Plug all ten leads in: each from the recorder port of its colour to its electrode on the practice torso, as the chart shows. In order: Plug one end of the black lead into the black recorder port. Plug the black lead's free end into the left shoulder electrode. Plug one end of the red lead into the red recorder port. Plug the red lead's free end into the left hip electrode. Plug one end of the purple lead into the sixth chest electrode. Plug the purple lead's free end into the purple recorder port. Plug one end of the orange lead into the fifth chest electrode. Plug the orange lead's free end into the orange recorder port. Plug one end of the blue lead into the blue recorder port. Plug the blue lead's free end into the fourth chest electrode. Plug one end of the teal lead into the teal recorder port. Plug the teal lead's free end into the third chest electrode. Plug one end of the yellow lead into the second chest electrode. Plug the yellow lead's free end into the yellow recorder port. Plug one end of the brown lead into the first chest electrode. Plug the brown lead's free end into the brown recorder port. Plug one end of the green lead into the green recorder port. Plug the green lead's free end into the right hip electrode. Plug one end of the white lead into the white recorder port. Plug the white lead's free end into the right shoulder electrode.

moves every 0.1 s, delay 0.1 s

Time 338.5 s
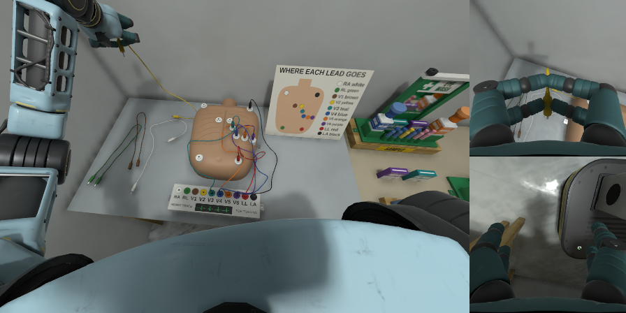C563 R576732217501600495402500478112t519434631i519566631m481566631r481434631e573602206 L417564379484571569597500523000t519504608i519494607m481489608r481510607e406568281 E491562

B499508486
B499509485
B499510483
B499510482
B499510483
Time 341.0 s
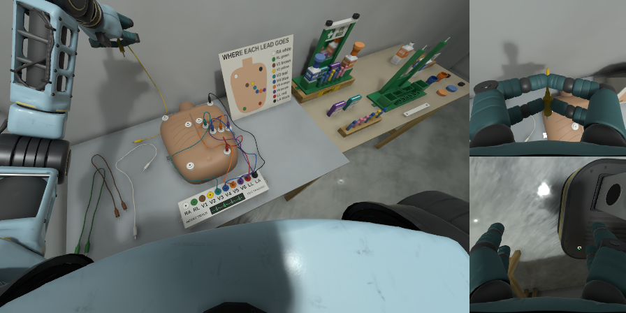C563 R576732218501600496402500478112t519434631i519566631m481566631r481434631e575602209 L417564379484571569597500523000t519504608i519494608m481489608r481510607e407568280 E491562

B498535441
B498528452
B499521465
B499513479
hold
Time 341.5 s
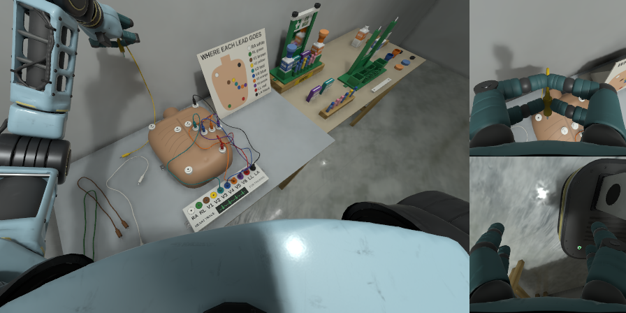C563 R577732218501600496402500478112t519434631i519566631m481566631r481434631e574602207 L418564379484571569597500523000t519504608i519494608m481489608r481510607e407568281 E491562

hold
hold
hold
hold
hold
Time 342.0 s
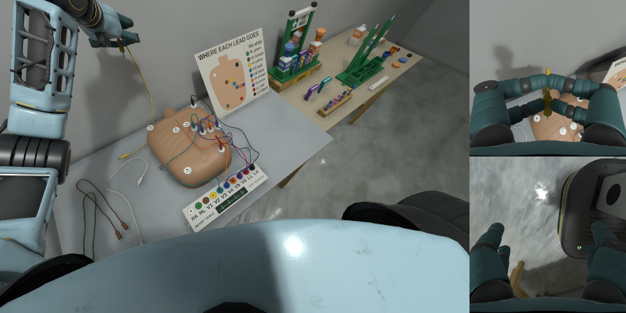C563 R576732218501600495402500478112t519434631i519566631m481566631r481434631e572602206 L417564379484571569597500523000t519504608i519494608m481489608r481510607e406568281 E491562

hold
R500503499 L501501499
R501509499e500509500 L501508499e500509500
R500518500e500518500 L501518499e500518500
R500528500e500527502 L500528499e500527499
